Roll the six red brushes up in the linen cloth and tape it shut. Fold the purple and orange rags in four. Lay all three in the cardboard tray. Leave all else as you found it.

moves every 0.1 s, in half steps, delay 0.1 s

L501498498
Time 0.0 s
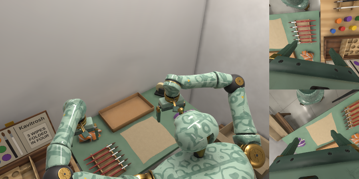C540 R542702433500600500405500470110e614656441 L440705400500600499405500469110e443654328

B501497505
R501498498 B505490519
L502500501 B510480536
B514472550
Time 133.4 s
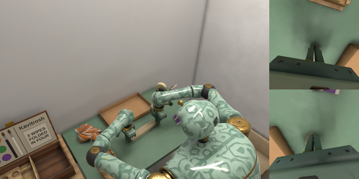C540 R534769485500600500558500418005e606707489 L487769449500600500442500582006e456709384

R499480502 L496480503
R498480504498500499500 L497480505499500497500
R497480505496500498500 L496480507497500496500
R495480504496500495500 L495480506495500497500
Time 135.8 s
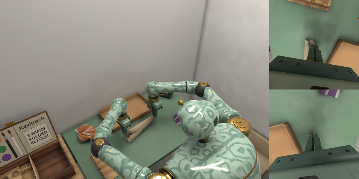C540 R530760491508599489557486419005e597701487 L482760456508599489443514581002e461703391

hold
hold
hold
hold
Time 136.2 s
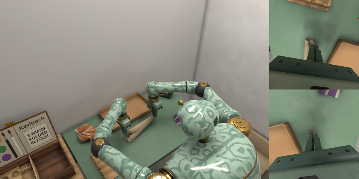C540 R530760491508599489557486419005e597701487 L482760456508599489443514581002e461703391

hold
hold
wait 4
R501502498496500498500 L505500494506500505500
R504508497493500496500 L508504489513500509500
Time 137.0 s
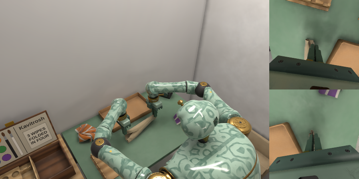C540 R530760491508599488557486419005e597702486 L482760456508599489442513581002e460703390

R502510496492500494500 L506506488515500510500
R501508498492500494500 L506506488515500510500
R499510502492500494500 L507508490511500508500
R498512504492500494500 L506510492510500507500
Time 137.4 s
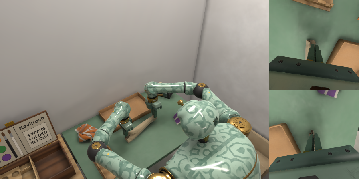C540 R530762491513598482557478420004e593703485 L484762453500600501442499582002e456705385

R495512504492500494500 L504510493510500507500
R495512506490500493500 L501510494510500507500
R495512506490500493500 L503510495510500507500
R496510507491500495500 L505510496508500506500
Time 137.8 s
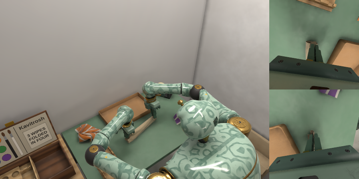C540 R529765492518595475555469422004e587705483 L484764452495600508442490581002e455706382

R498506504 L503506495504500505500
hold
L501498498
hold
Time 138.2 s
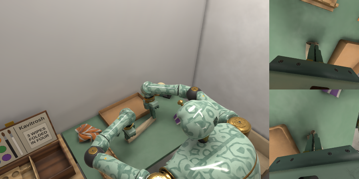C540 R529767493520594472555466424004e585706482 L485765452492599511443487581002e455707382

hold
hold
hold
hold
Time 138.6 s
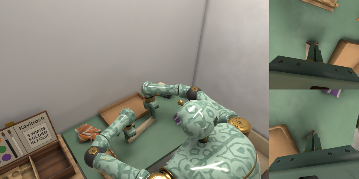C540 R529767493519594472555466423004e585706482 L485765452492599511443487581002e455707382

L505500496505500503500
L507500490509500505500
L508500489511500506500
L507500490508500506500
